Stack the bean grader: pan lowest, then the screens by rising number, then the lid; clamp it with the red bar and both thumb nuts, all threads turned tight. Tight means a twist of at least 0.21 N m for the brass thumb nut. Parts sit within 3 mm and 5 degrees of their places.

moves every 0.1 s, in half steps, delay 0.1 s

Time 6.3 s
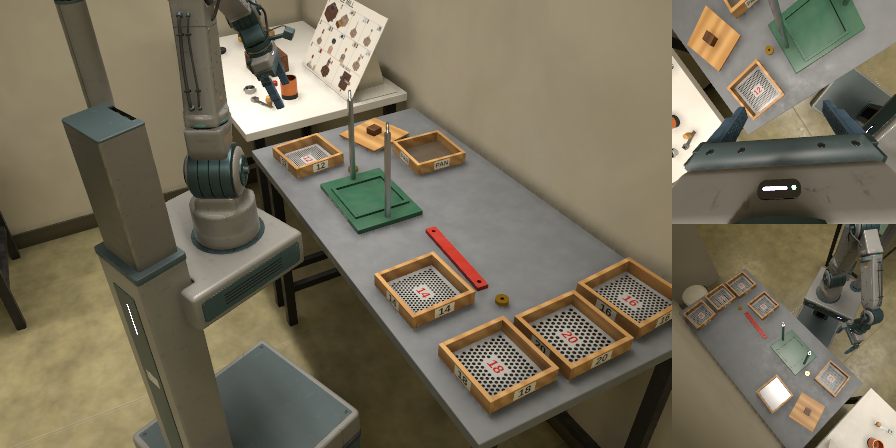C536 R455669626531595509494511401110e429572544

hold
R500496500
R500482500e500482500
R500466500e501464502
R500452500e500454500
R500446500e499456496
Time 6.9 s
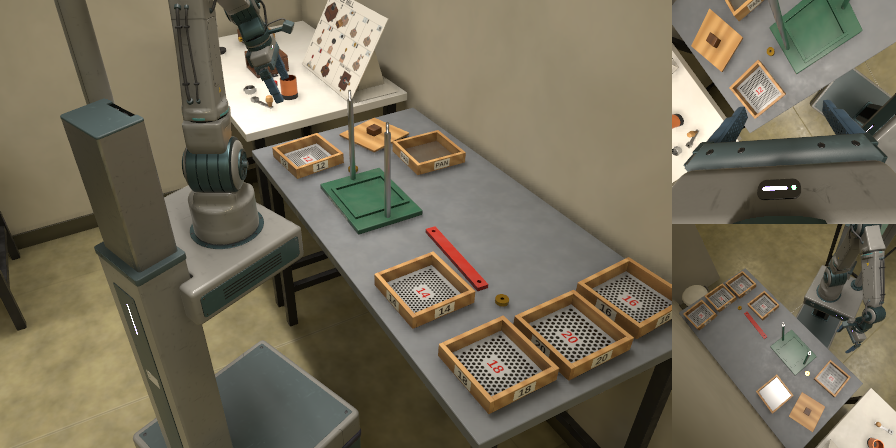C536 R455662626531595509494511401110e429566544

R500448500e499458496
R500458500e500458500
R502460499e500458500
R502460499e500458500
R499460498e500458500
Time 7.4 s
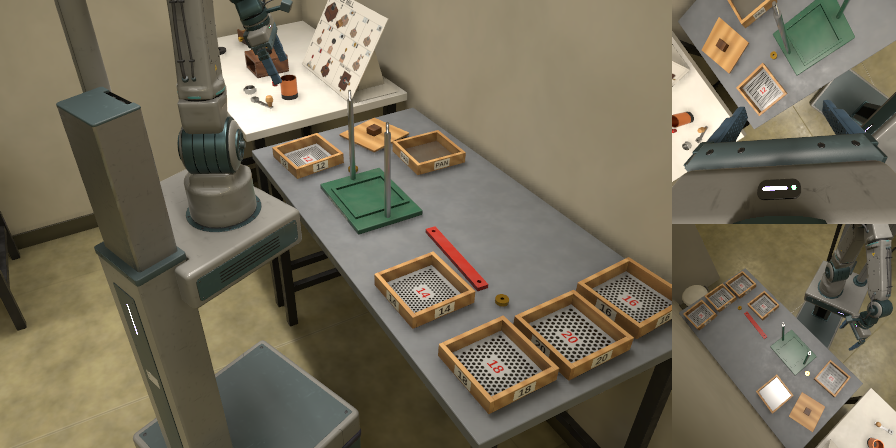C536 R455650626531595509494511401110e428554543

R499470498e502458506
R500486500e502474506
hold
hold
hold
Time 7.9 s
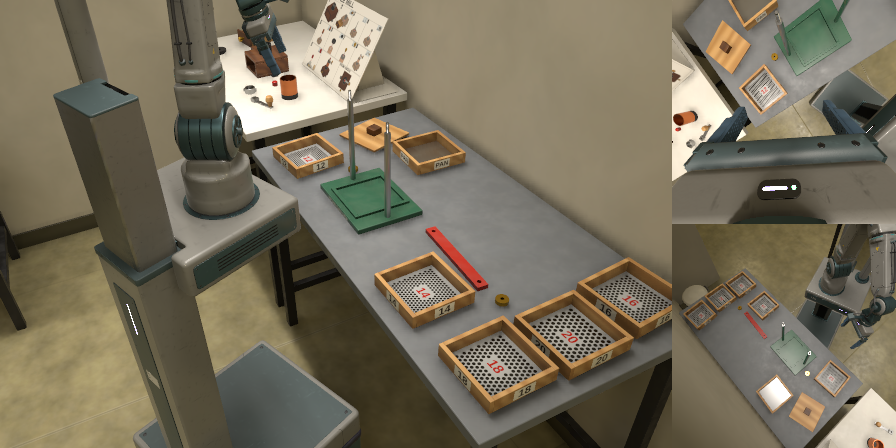C536 R455646626531595509494511401110e429549544

hold
B500500501
B497500509
R500498500 B490500525
R498498499 B483499545
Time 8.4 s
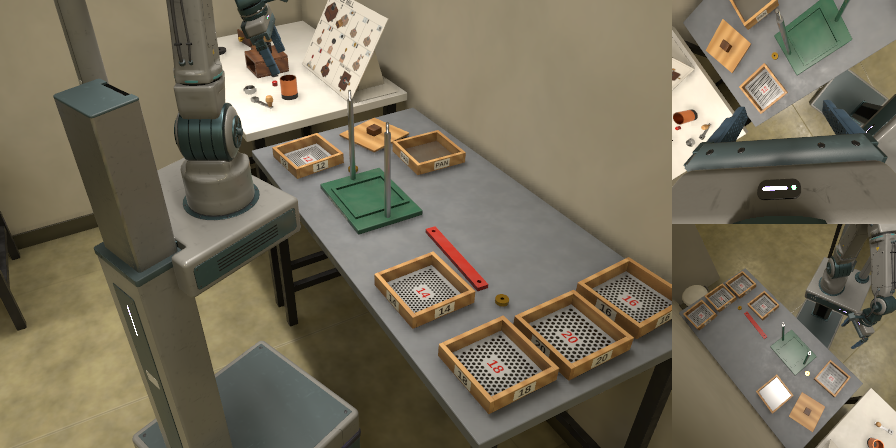C536 R449646626530595510498511401110e427549543

B478499559
R496498499 B476499564
B477499560
B481499551
B487499534
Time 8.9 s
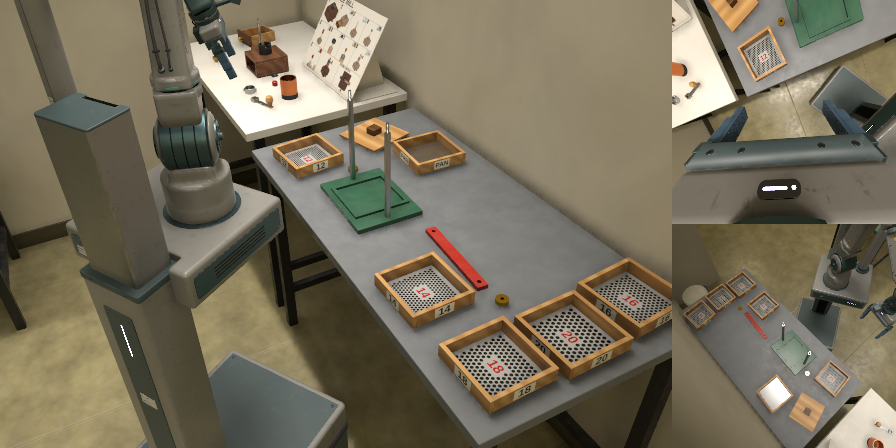C536 R420646622528595516518511402110e414549536

B494500513
R507502502 B499500495
B501500481
R502500499 B500500469
B500500459
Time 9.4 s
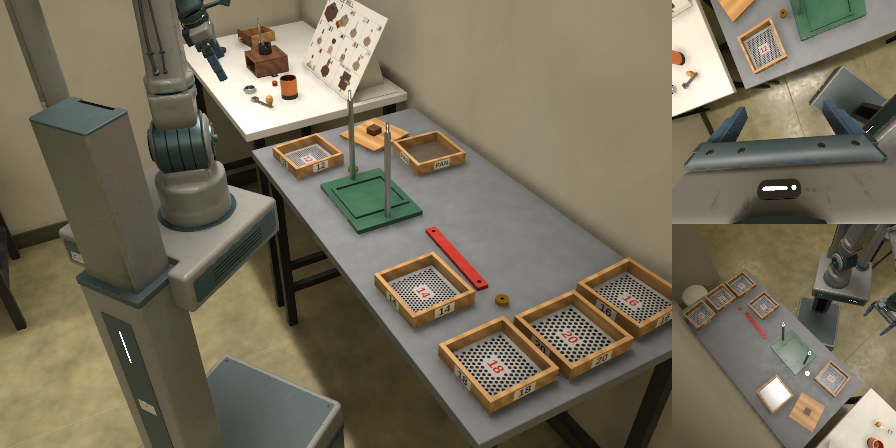C536 R422646621528595515516511402110e414549534

R502500499 B500500449
B500500440
B500500433
B500500427
B500500422
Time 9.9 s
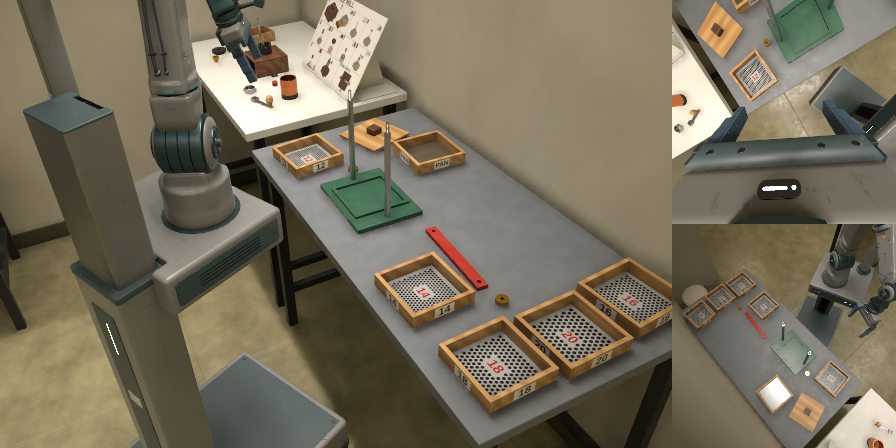C536 R447646615531595509494511401110e420549532

R502498499 B500500419
B500500418
B500500419
B500500422
B500500427
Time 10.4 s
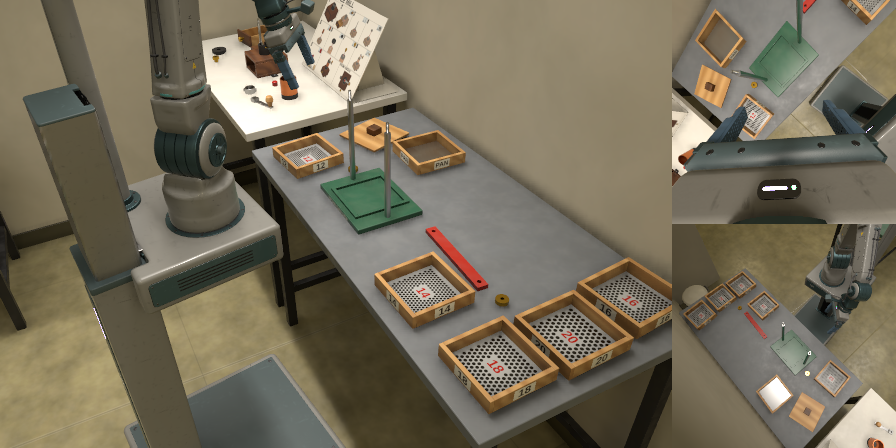C536 R476646599532595499466511407110e427549528

B500500434
B500500442
R498500501 B500500452
B500500462
B500500473
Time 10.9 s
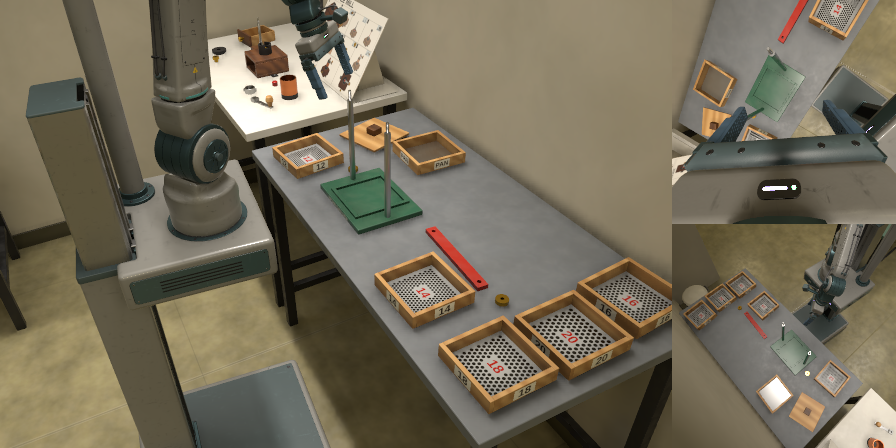C536 R493646583531595493448511415110e430549523

B500500485
R499500502
hold
hold
hold
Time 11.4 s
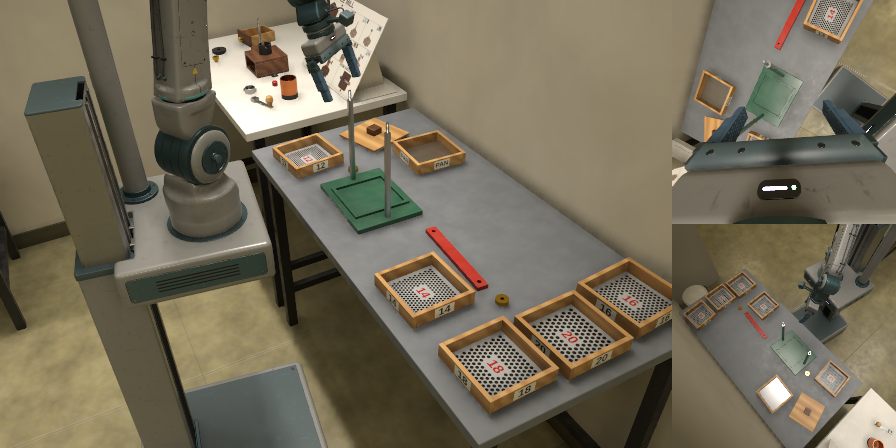C536 R495646581531595492446511417110e431549523

hold
hold
R500502506502504501500
R498506515509508502500
R498510528513514502500
R498512540520522504500
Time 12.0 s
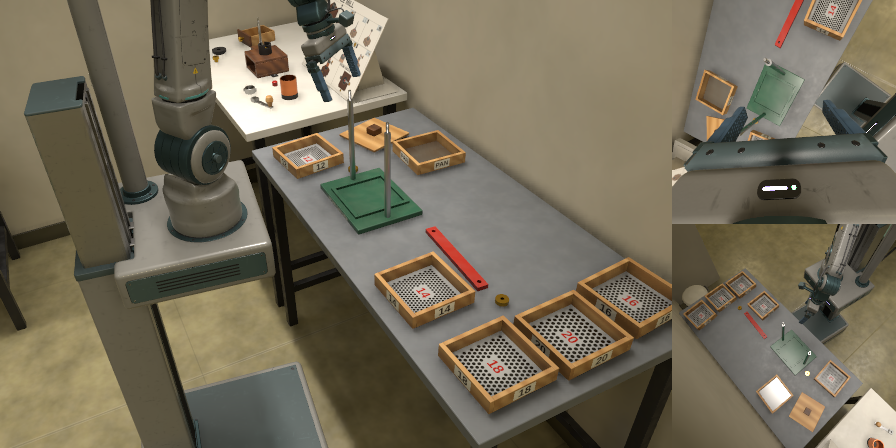C536 R495647583530595495442514420110e432549524

R500514554525530507500
R499518565530538510500
R500520575537546512500
R501520585542552515500e530510529
R503520593545558518500e536512531
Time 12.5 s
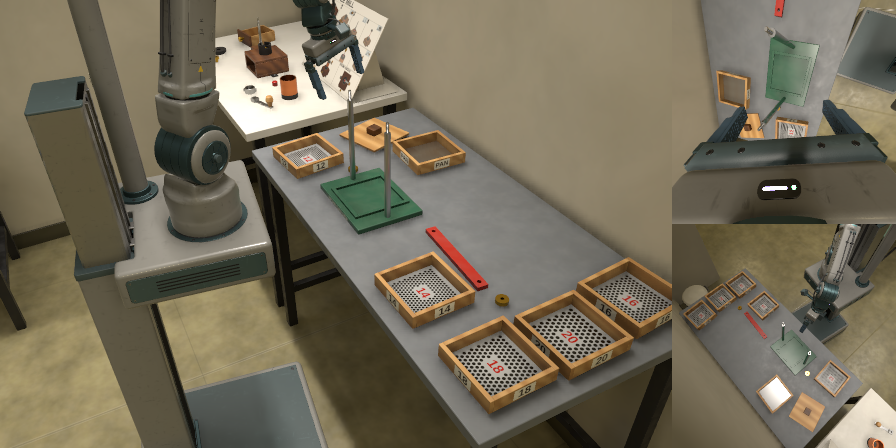C536 R494651600523597512418526449110e437551532

R507518600549566523500e540516534
R511516607550574529500e543520537
R519512611552580534500e545524539
R527508609556586540500e549526537
R536506606558590545500e552528534
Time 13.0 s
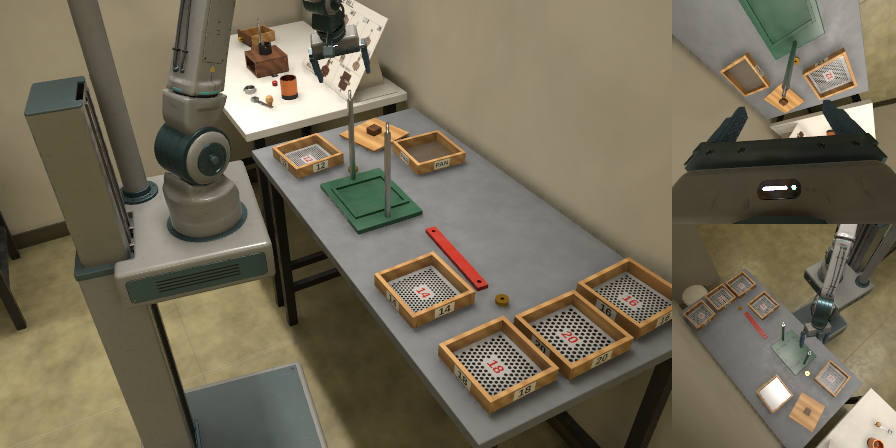C536 R498656631517588544404504529110e449557542

R546504599557594550500e556532533
R557504592558598555500e559536530
R567504582560600559500e561538528
R577504567558602562500e564542525
R585508552557602564500
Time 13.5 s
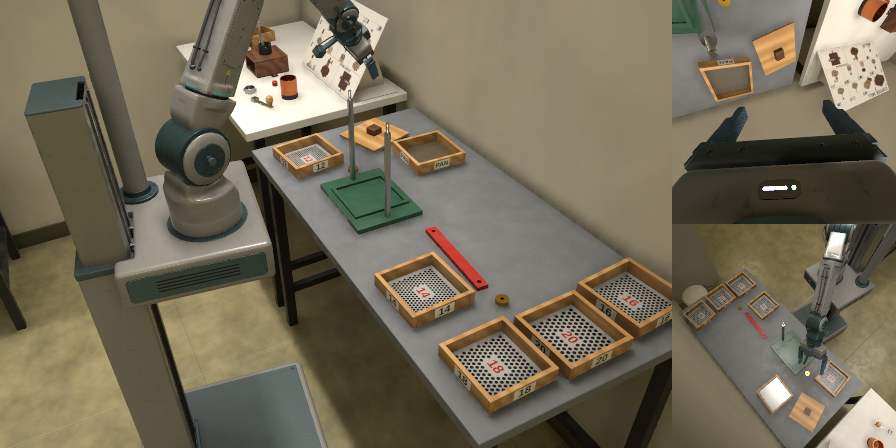C536 R514657653527570566474439575110e463566551

R590514536559600566500
R593522518557600564500
R594530501555600565500
R589536490554598561500
R585544477551594558500
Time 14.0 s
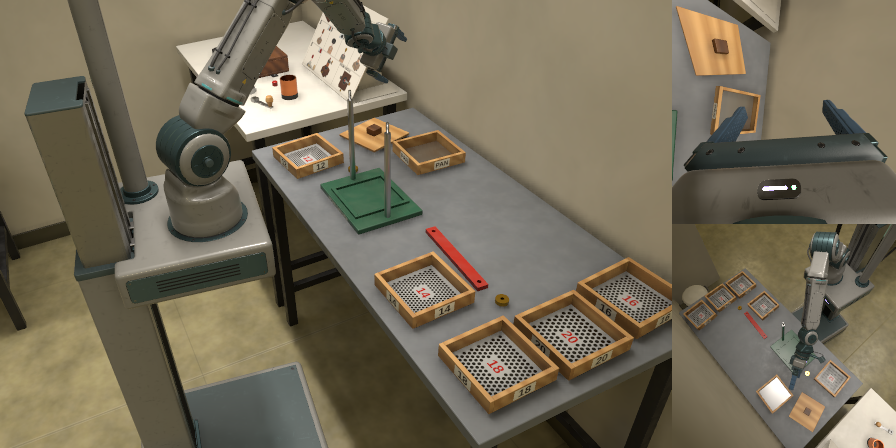C536 R535663658548560564561425525110e478579555

R576548467548590555500
R565550460544584549500
R554552459540578544500
R545552455535572540500
R535550456529566535500
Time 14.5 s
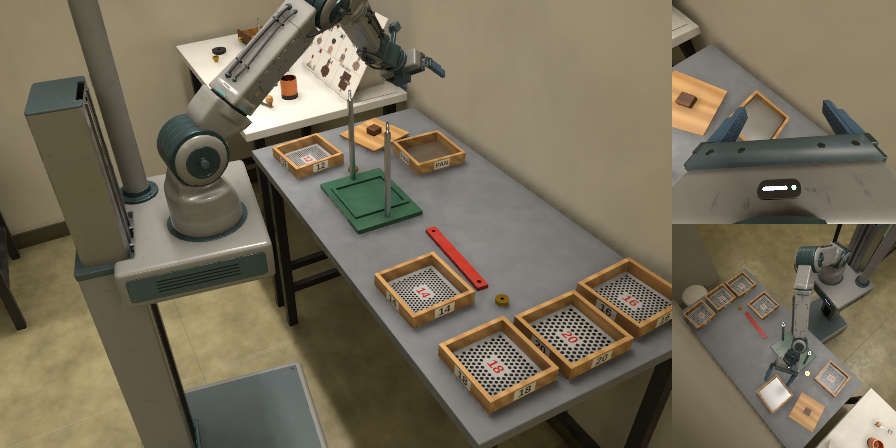C536 R554678647563565543572471437110e489590554

R524544461525558528500e524532497
R517538466520550523500e522528496
R514532471516540520500e518522497
R510524476513530515500e512516498
R504516484507520508500e508512498
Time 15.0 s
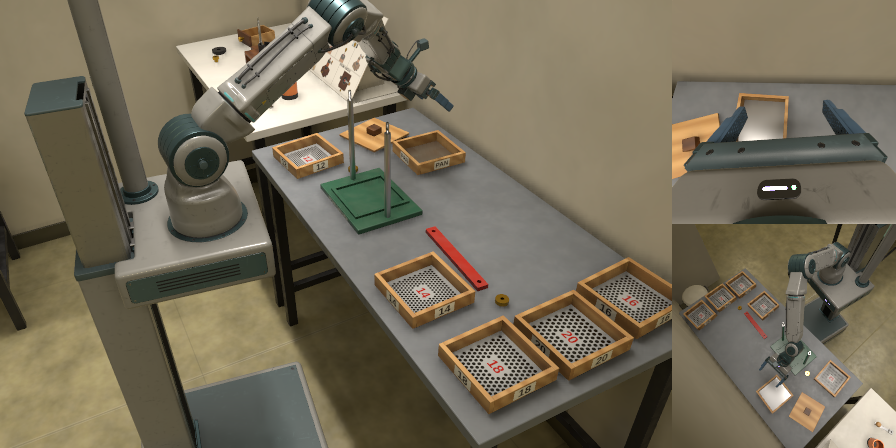C536 R558687639563572528544497410110e495597553

R502508493503510503500e504506499
hold
hold
hold
R501522504499504502460
R503548510499508504460
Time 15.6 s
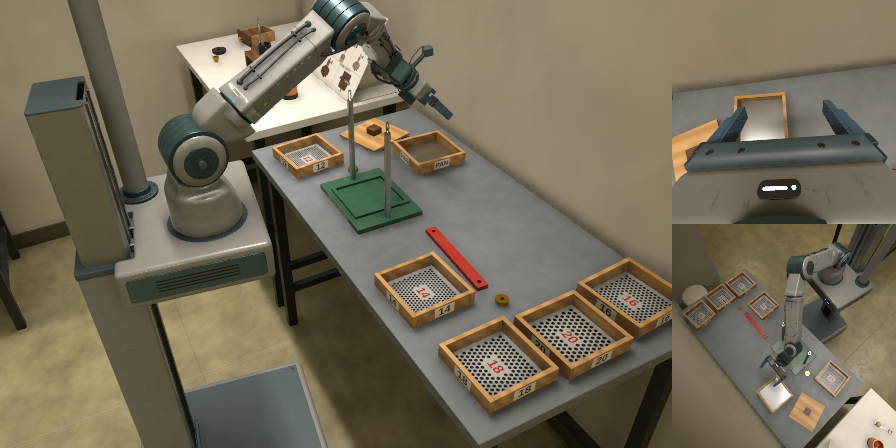C536 R559690638563573525537500407095e496599554

R501572510499508502460
R500582506500504500460
R499584498502500499472
R498582494502496499500
R495572491499494498500
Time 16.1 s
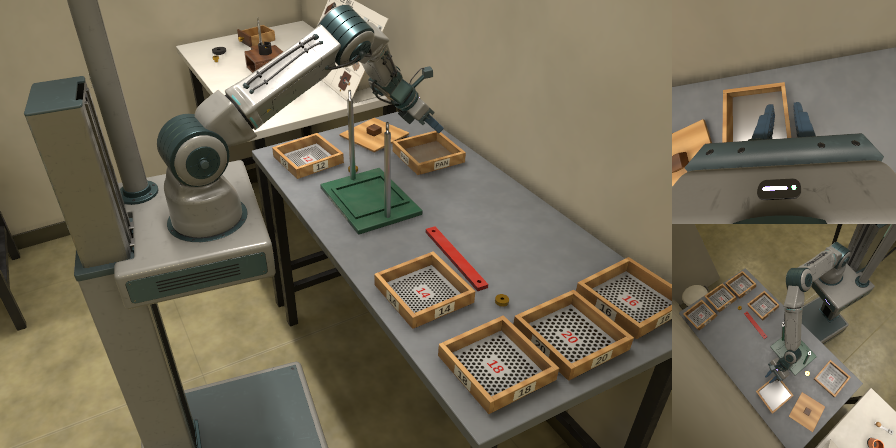C536 R559709639563574523534500406027e498612560

R491562492499492498500
R494550495
R498540499
R498522501
hold
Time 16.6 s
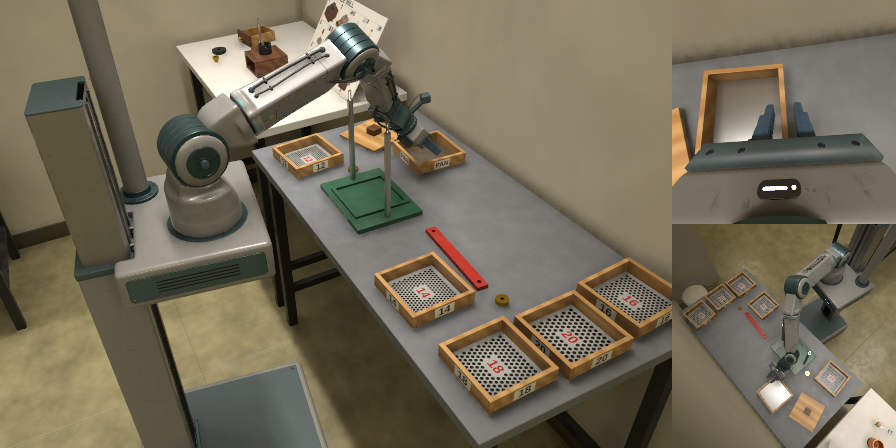C536 R558723638563574525538500407027e500620562

hold
hold
R500500500
R502504501
R503508503502500501500
R501512504
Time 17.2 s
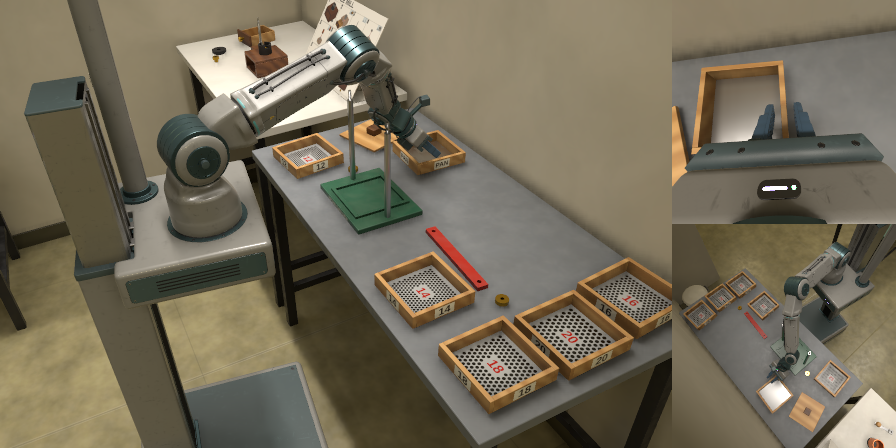C536 R558723638563574526538500407027e500620562

R501512502
R500512500
R499510498
R499510498
R500512500
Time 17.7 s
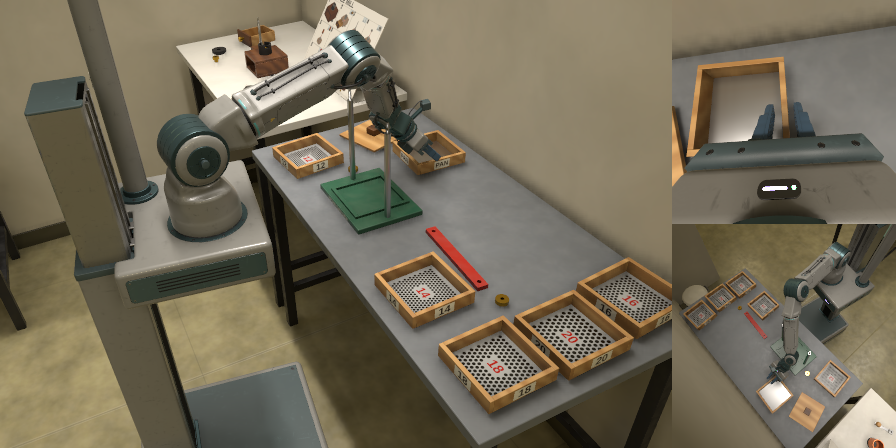C536 R558726638562574526538501407027e501623562

R500512500
R500512500
R500510500
R500512500
R500512500
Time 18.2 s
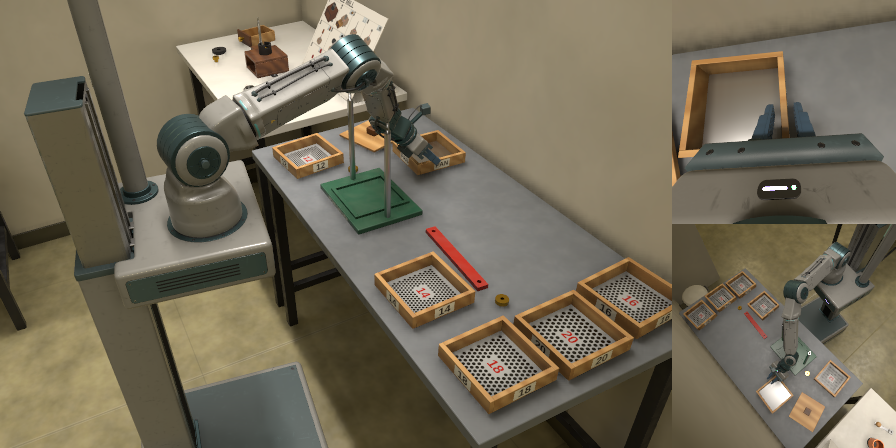C536 R558730638562574526538501407027e501625563

R500512500
R500510500
R500512500
R500512500
R500508500
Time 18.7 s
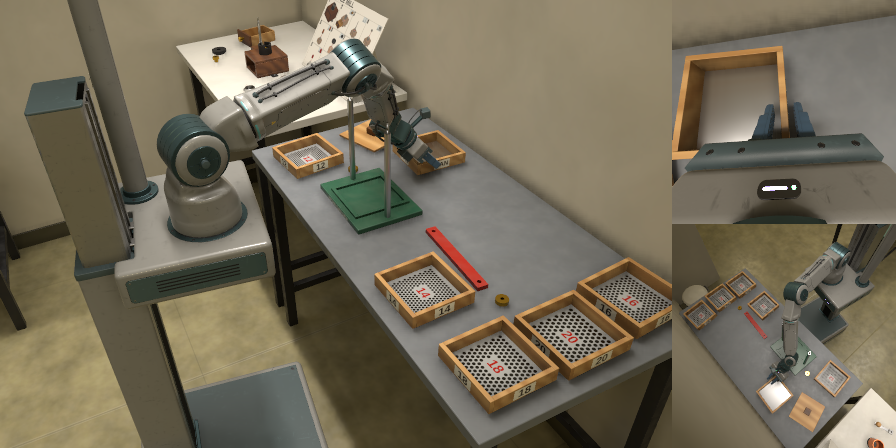C536 R558733638562574526538501407027e501628564

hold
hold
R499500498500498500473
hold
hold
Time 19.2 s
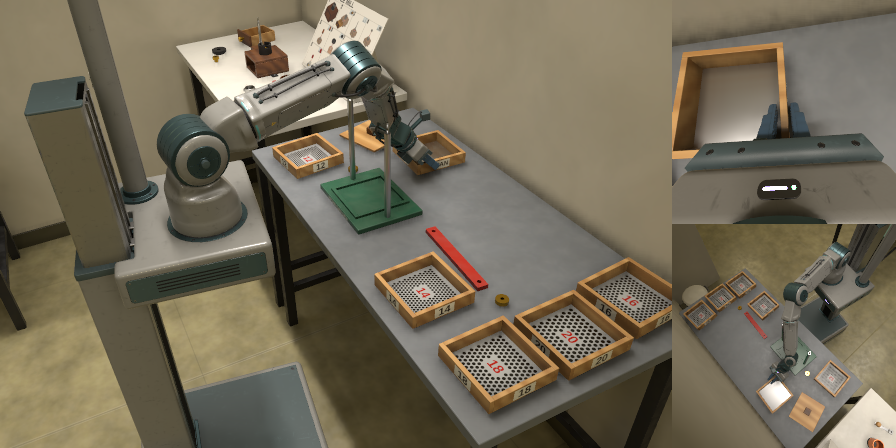C536 R558734638562574527538501408009e501628564

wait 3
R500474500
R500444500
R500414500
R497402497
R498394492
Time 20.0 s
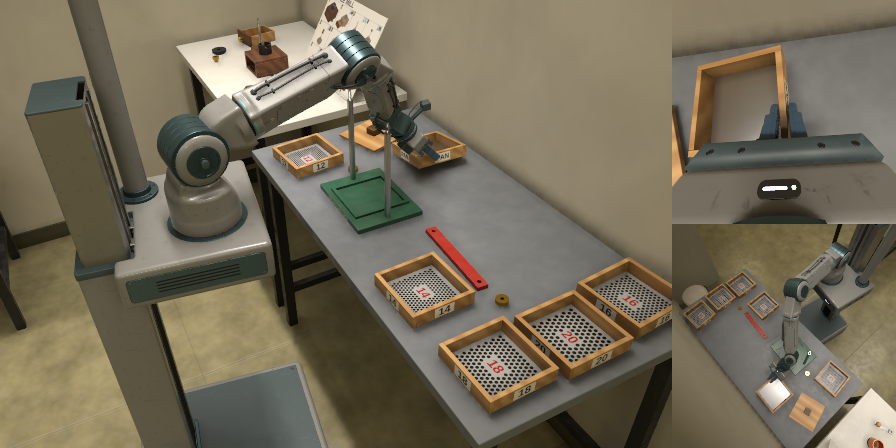C536 R558721638562574527538501408013e500616561

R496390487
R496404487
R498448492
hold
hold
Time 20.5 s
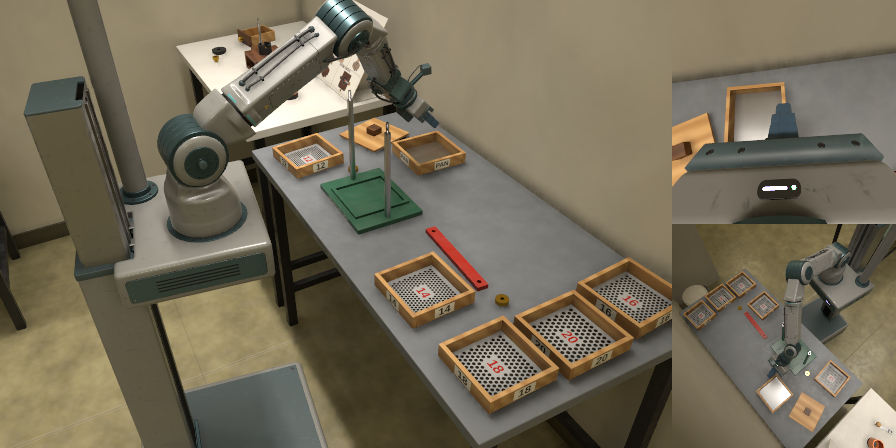C536 R557700636562574527539501408000e497602555

hold
R500502500
R503524503500502500500
R504548505500504500500
R504566505
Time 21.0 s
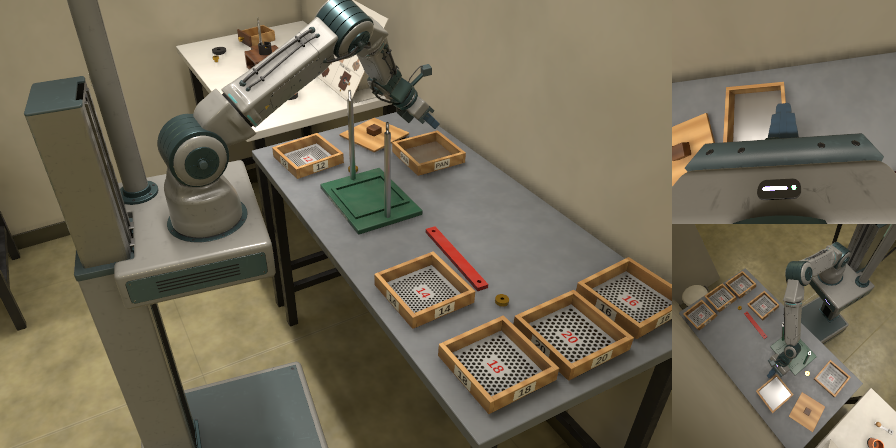C536 R558703636562574526538501407000e498606557

R504572505500500500528
R501572504499498498500
R499564502499496498500
R498550501
R499538498
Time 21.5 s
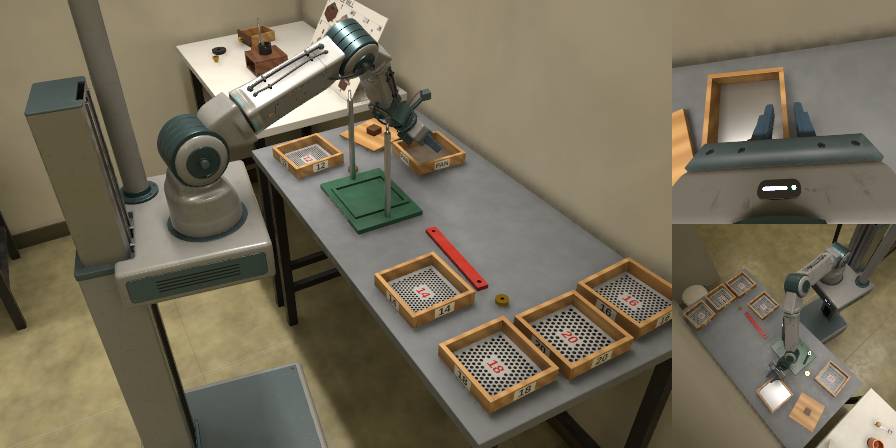C536 R558721638562574526538500408028e500619561

R500522500
R500508500
hold
hold
R500500500
R500504500
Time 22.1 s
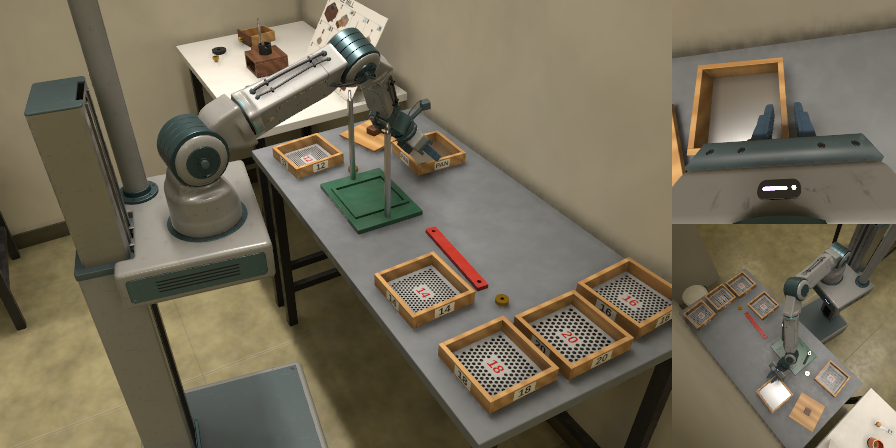C536 R558725637563573526539500408028e500621562

R499508502502500499500
R501512502
R500512500
R500510500
R500510500
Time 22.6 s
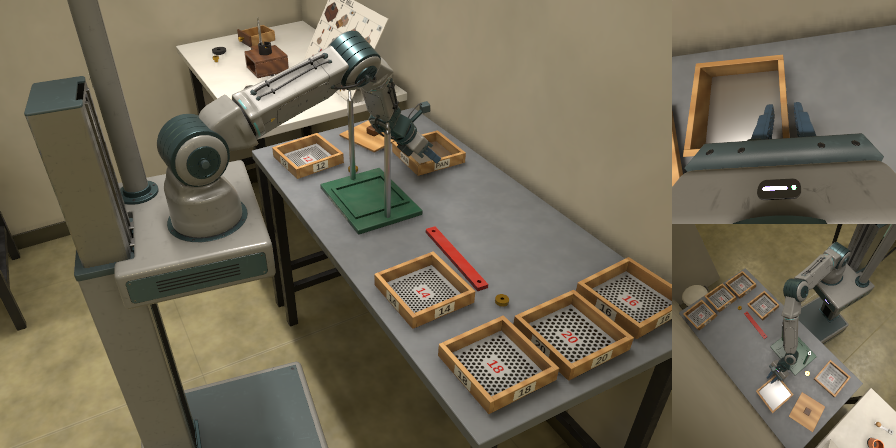C536 R558728638563573527539501408028e501623562

R500512500
R499512498
R499512498
R500512500
R500512500
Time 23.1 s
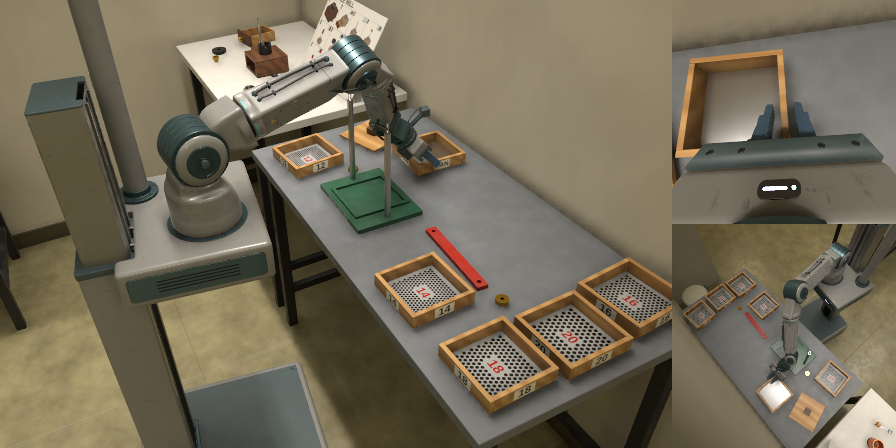C536 R558731638563573527538501408028e501626563

R500510500
R500510500
R500508500
hold
R500500500
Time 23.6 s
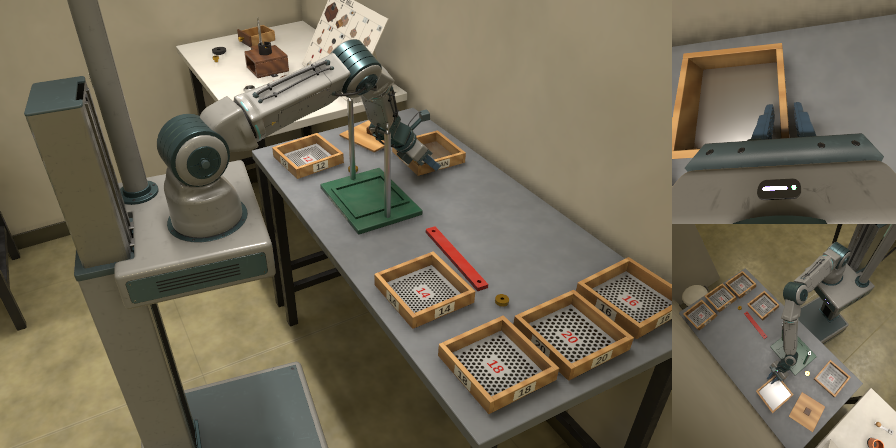C536 R558734638563573527539501408028e501628563

hold
R500500500500498500472
hold
R499500498500500500500
hold
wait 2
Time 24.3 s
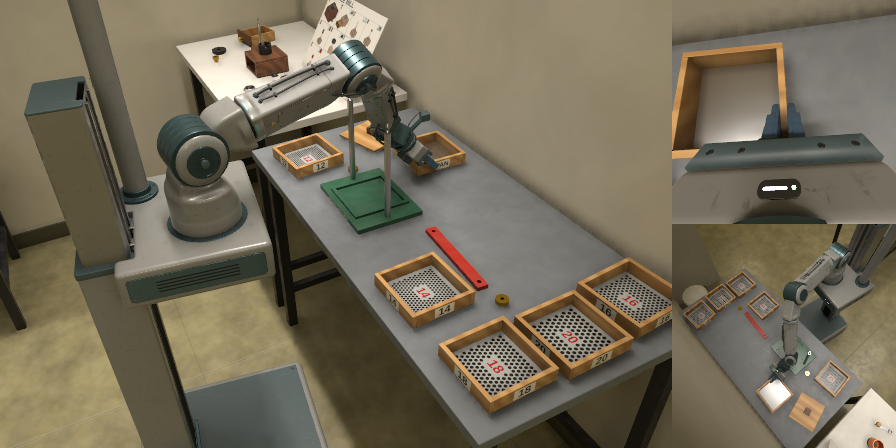C536 R558734638563573527539501408010e501628563

R500474500
R500446500
R500414500
R497402497
R498390492
R494386487
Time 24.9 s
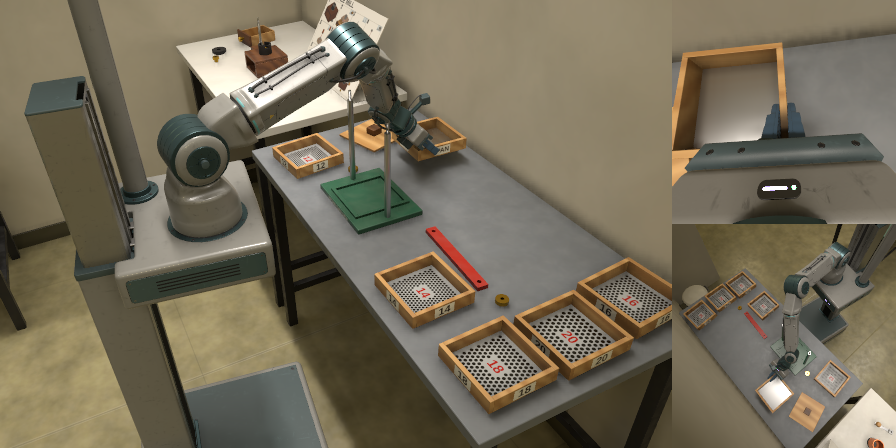C536 R558716637562573527539500408010e499611559

R493384485
R491386484
R490386480
R487386477
R484390469
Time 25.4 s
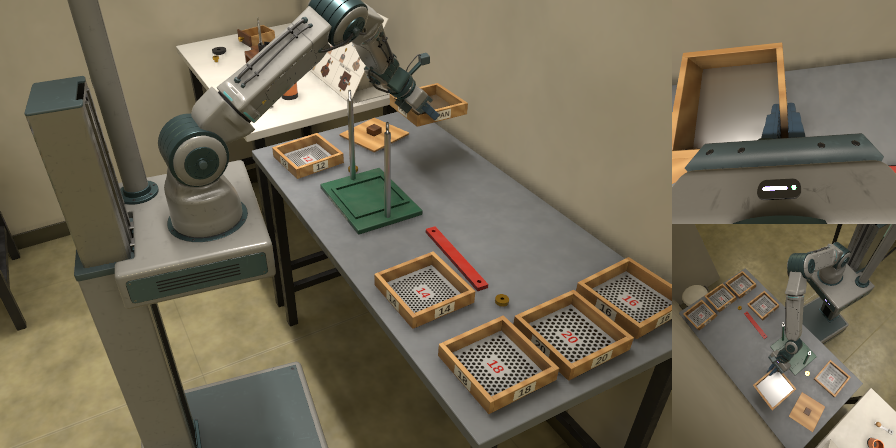C536 R555686633562573527539501408010e491589549

R482394460
R475404445
R469418430
R460442416
R453462406501502498500
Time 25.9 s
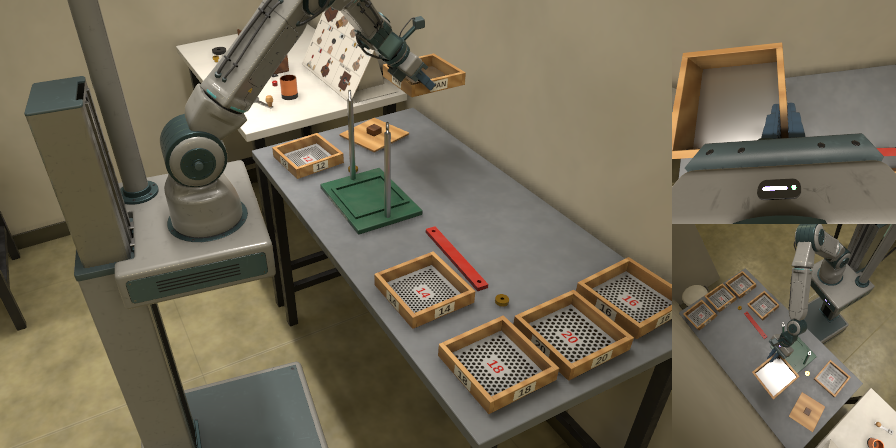C536 R549662619563573528540501408010e478569534

R444474404
R435476409
R425476418502500499500
R417474427501500498500
R414478438
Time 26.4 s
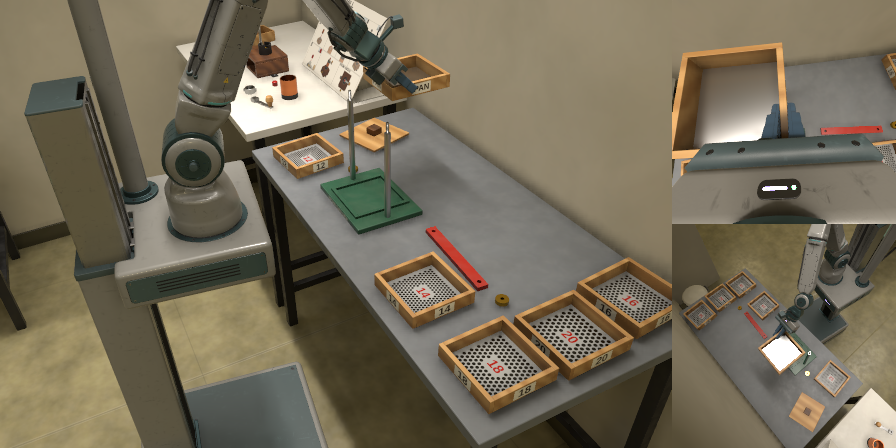C536 R532655596564572528540501408010e454554523

R417490446502502499500
R428518457502502499500
R442548465
R459580475e555514502
R473602485
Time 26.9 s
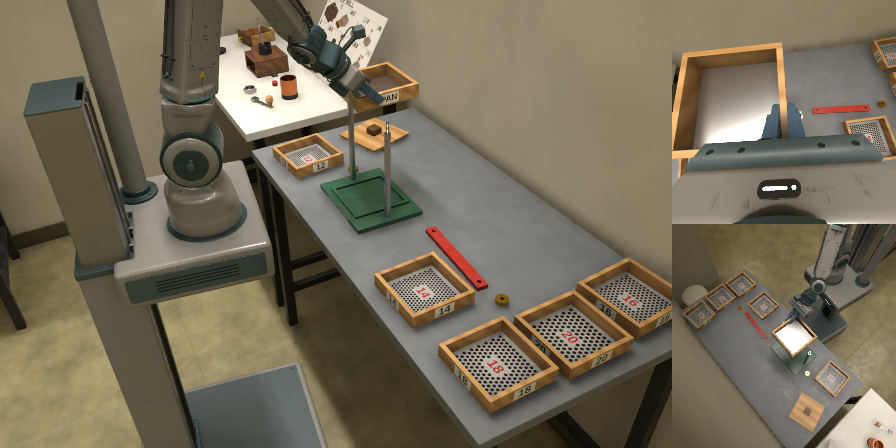C536 R513659583566570527539500408010e446551521

R486610494501498502500
R492612500
R499612502501498502500
R501614504501498504500
R503612503
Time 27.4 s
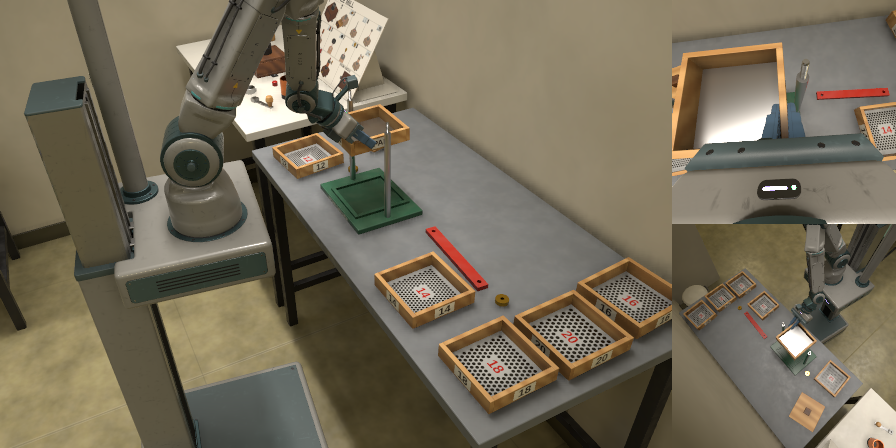C536 R511689582564572527539500408010e483571528

R501606502
R501596502
R501586502501498502500
R501572502
R500560500
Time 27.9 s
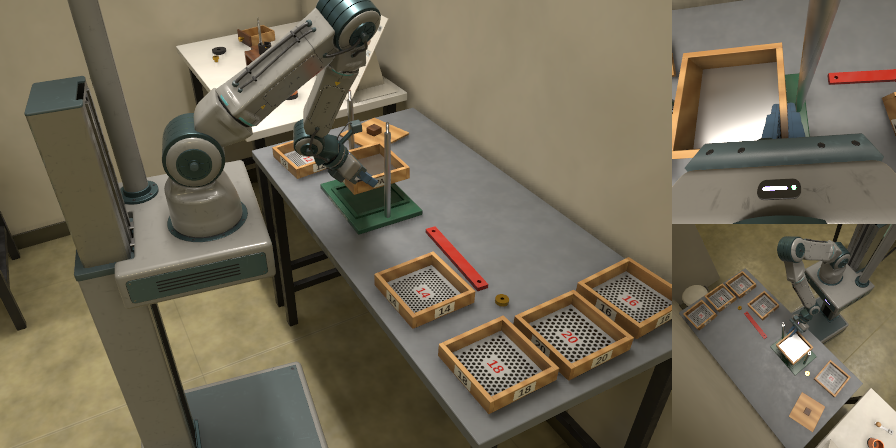C536 R512715583563573528540500408010e502597535

R500544500
R500532500
R500514500
hold
hold
